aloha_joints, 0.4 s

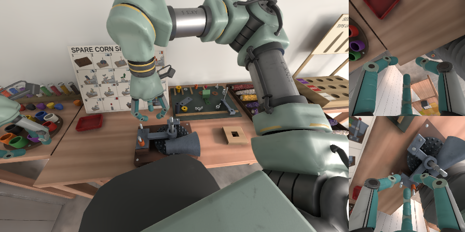R joints 115 24 -88 116 -101 111 65, 379 -60 147, 2 0 -100, -99 15 -2, 33, tips 0 -24 146, 21 12 146, -21 13 146. L joints 123 55 -100 118 -106 118 -83, 395 267 148, 1 0 -100, -27 -96 -1, 45, tips 0 30 146, 27 -15 147, -26 -16 146. Torso joints 194. Base. Head -22 47. Camera 99 -28 429, 63 -26 -73, -37 -93 0
[2.154, 0.955, -1.751, 2.060, -1.848, 2.068, -1.445, 0.32, 0.000, 0.030, 0.146, 0.027, -0.015, 0.147, -0.026, -0.016, 0.146, 2.013, 0.426, -1.538, 2.021, -1.769, 1.931, 1.132, 0.23, 0.000, -0.024, 0.146, 0.021, 0.012, 0.146, -0.021, 0.013, 0.146, 0.194, 0.000, 0.000, 0.000, -0.384, 0.821]

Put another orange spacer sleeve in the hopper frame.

[2.154, 0.956, -1.751, 2.061, -1.848, 2.068, -1.446, 0.32, 0.000, 0.031, 0.146, 0.027, -0.015, 0.147, -0.026, -0.016, 0.146, 2.003, 0.638, -1.676, 1.921, -1.863, 1.923, 0.920, 0.23, 0.000, -0.024, 0.146, 0.021, 0.012, 0.146, -0.021, 0.013, 0.146, 0.194, 0.000, 0.000, 0.000, -0.384, 0.821]
